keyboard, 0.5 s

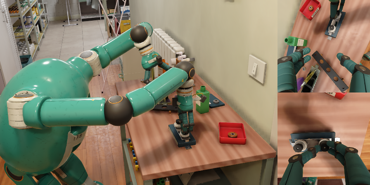R 138 627 1007, 0 100 0, 20 0 -98, 17, tips 0 -17 145, 12 16 146, -12 18 147. L 69 518 1186, 37 91 -16, -84 26 -47, 69, tips 0 44 146, 12 -43 146, -12 -43 147. Base. Camera 688, -3 42 91, 100 6 0

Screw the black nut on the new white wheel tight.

R> a20 r61 s4 i1 q7 l8 z49 thumb 0 -29 1 index 0 28 1 middle 0 26 0
